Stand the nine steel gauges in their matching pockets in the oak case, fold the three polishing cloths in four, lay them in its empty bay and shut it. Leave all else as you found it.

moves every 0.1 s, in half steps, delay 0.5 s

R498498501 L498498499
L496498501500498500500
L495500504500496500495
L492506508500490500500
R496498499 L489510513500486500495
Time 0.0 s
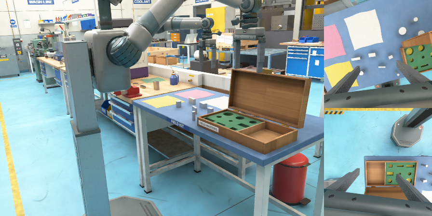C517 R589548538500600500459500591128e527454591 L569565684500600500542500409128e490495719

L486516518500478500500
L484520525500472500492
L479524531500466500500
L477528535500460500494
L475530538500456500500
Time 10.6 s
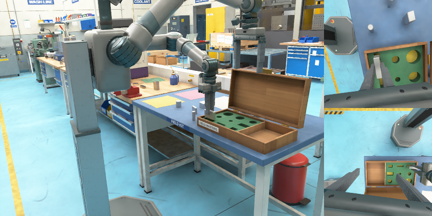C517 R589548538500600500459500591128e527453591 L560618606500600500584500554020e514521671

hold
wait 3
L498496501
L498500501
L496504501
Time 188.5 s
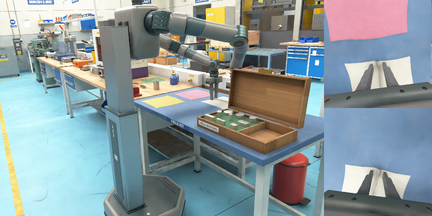C517 R618637699500600500416500446034e603516634 L591637744500600500584500554033e518537775

hold
L496506499
hold
L496504499
hold
hold
R496506499
hold
R496504499
L496506501
hold
L496504501
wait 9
L496506501
R498506499
L496504499
R498504499
hold
hold
L496506501
hold
L496504501
hold
hold
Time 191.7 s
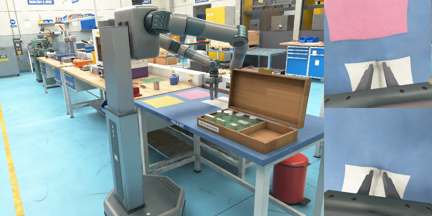C517 R618637699500600500416500446034e603516634 L591637744500600500584500554033e518537775

R496506499
hold
R496504499
hold
L496506499
hold
hold
L496504501
hold
R498506499
R498506499500500500494 L496504501500500500495
R498504499
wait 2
L496506499
hold
R496506499 L496504499
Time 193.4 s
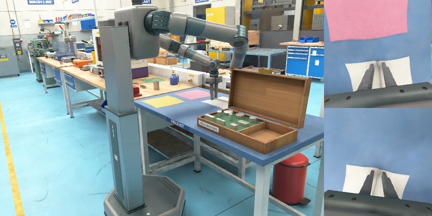C517 R618637699500600500416500446028e603516634 L591637744500600501584500554028e518537775

hold
R496504499
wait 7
R496506499 L496506501
hold
R496504499 L496504501
hold
hold
hold
R496506499
hold
R496504499
hold
L496506499
hold
hold
R496506499 L496504501
hold
hold
R496504499
hold
hold
hold
hold
R496506499
hold
R496504499
hold
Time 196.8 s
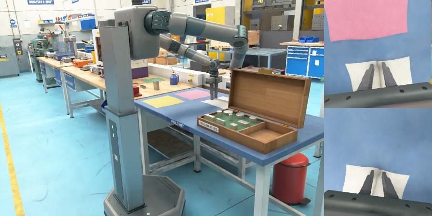C517 R618637699500600500416500446028e603516634 L591637744500600500584500554028e518537775

L496506499
hold
R496506499
L496504501
hold
R496504499
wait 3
R496506499500500500495 L496506501500500500494
hold
R496504499500500500495 L496504499
R498504499500500500497
hold
R498506499
R496506499500500500497 L496506501500500500494
R496504499
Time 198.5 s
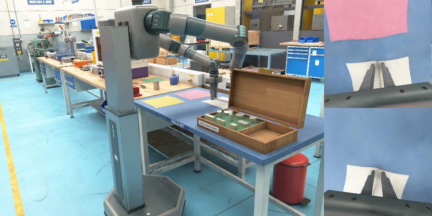C517 R618637699500600500416500446023e603516634 L591637744500600501584500554022e518537775

R496504499500500500497 L496504501
hold
R498506499500500500496 L498504501498500501494
hold
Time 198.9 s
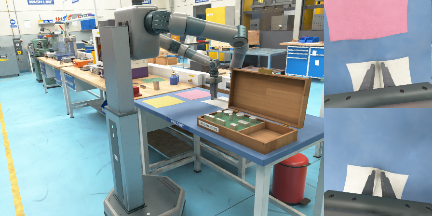C517 R619637699500600500416500446018e603516634 L591637744500600501584500554017e518537775

R498506499500500500496 L498504501500500500496
R498504499
R495504497500500500495 L496504499500500500495
hold
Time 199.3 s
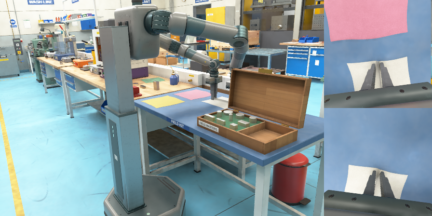C517 R618637699500600500416500446012e603517634 L591637744500600501584500554011e518537775

R497506497
hold
hold
hold
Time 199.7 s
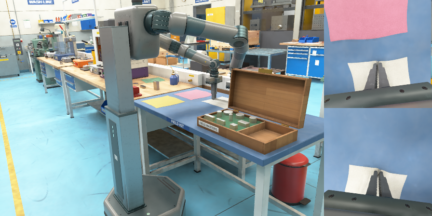C517 R619637699500600500416500446003e603517634 L591637745500600501584500554002e518537775

R495502497 L496502499
R495498497 L496496499
R496488499 L494488502
R496478499 L494476502
R494464502 L495464504
R494454502 L493454504
R493448504 L491448505
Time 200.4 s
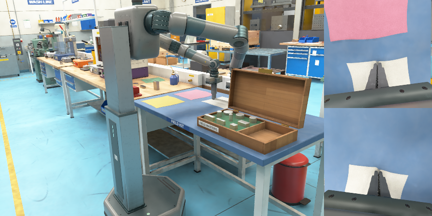C517 R618637699500600501416501446003e603516634 L591637744500600500584500554002e518537775

R491446507 L489444507
R492444508e505466505 L490442509
R490442509 L488444509
R488444509 L486444510
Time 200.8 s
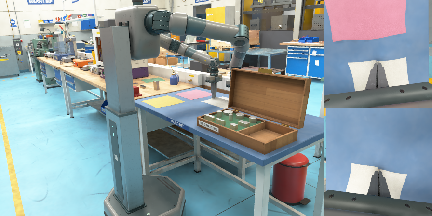C517 R618633699500600501416500446003e604514632 L591633745500600500584500554002e518534778

R486444510 L484446511
R484444511 L482446509
R485444512 L482446511
R485446512 L482446511
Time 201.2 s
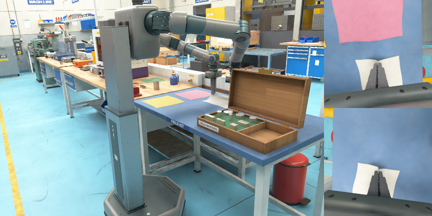C517 R617624701500600501416501446003e605508631 L589624746500600500584500554002e517529782

R485448512 L482448511
R487454512 L484454511
R488460509 L486460508
R491470507 L487470506
